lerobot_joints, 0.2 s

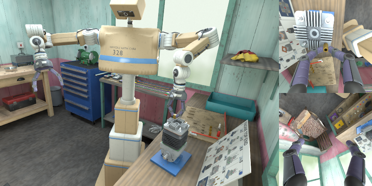R joints 62 71 -46 107 -83 3 15, 404 -372 1211, 30 33 -89, -35 91 22, 120, tips 0 -68 146, 0 68 147. L joints 105 41 -127 105 -61 3 -147, 375 324 1103, 1 0 -100, -46 -89 -1, 8, tips 0 13 146, 0 -11 146. Torso joints 747. Base. Camera 1174 189 1519, -93 -8 -36, -11 99 6
{"right_j1.pos": 62.1, "right_j2.pos": 70.6, "right_j3.pos": -46.1, "right_j4.pos": 107.4, "right_j5.pos": -83.0, "right_j6.pos": 3.0, "right_j7.pos": 15.1, "right_grip.pos": 95, "right_thumb_x.pos": 0.0, "right_thumb_y.pos": -68.4, "right_thumb_z.pos": 145.9, "right_index_x.pos": 0.0, "right_index_y.pos": 67.7, "right_index_z.pos": 146.9, "left_j1.pos": 104.9, "left_j2.pos": 41.3, "left_j3.pos": -127.2, "left_j4.pos": 104.8, "left_j5.pos": -60.9, "left_j6.pos": 3.5, "left_j7.pos": -146.8, "left_grip.pos": 6, "left_thumb_x.pos": 0.0, "left_thumb_y.pos": 13.4, "left_thumb_z.pos": 145.6, "left_index_x.pos": 0.0, "left_index_y.pos": -11.1, "left_index_z.pos": 146.2, "t1.pos": 746.5, "forward.pos": 0.0, "left.pos": 0.0, "turn_left.pos": 0.0}

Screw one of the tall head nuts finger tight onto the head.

{"right_j1.pos": 62.1, "right_j2.pos": 70.6, "right_j3.pos": -46.1, "right_j4.pos": 107.4, "right_j5.pos": -83.0, "right_j6.pos": 3.0, "right_j7.pos": 15.1, "right_grip.pos": 95, "right_thumb_x.pos": 0.0, "right_thumb_y.pos": -68.4, "right_thumb_z.pos": 145.9, "right_index_x.pos": 0.0, "right_index_y.pos": 67.4, "right_index_z.pos": 147.0, "left_j1.pos": 105.2, "left_j2.pos": 41.1, "left_j3.pos": -127.7, "left_j4.pos": 104.5, "left_j5.pos": -60.5, "left_j6.pos": 4.1, "left_j7.pos": -152.5, "left_grip.pos": 0, "left_thumb_x.pos": 0.0, "left_thumb_y.pos": 14.4, "left_thumb_z.pos": 145.6, "left_index_x.pos": 0.0, "left_index_y.pos": -12.1, "left_index_z.pos": 146.2, "t1.pos": 746.5, "forward.pos": 0.2, "left.pos": 0.0, "turn_left.pos": 0.0}
